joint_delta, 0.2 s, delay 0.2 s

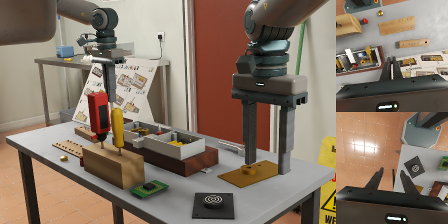R joints 87 74 -123 132 -116 64 -116, 376 -386 143, 0 1 -100, -1 100 1, 62. L joints 81 56 -107 119 -107 71 -116, 492 305 159, 0 0 -100, 4 100 0, 7. Torso joints 929. Base. Camera -210 -780 417, 64 73 -24, 74 -67 -5

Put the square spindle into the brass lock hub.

R500501500501500500500500 L488349530488502538650493 B500500500
